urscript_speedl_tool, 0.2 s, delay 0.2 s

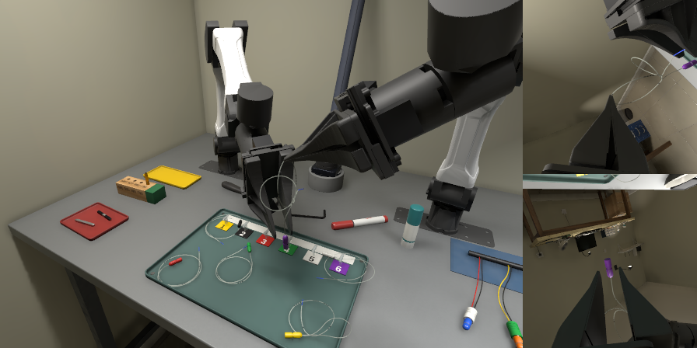R 28 277 359, 25 27 -93, 97 -9 24, 22. L 36 139 317, -87 50 3, 48 85 -24, 0. Camera 422, 0 46 89, 100 1 0

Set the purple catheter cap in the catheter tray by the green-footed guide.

speedl(in_tool([0.009, 0.000, 0.033, -0.01, 0.03, 0.00]), a=5) # right
rq_move(180) # right
speedl(in_tool([0.000, 0.000, 0.000, 0.00, 0.00, 0.00]), a=5) # left
rq_move(255) # left
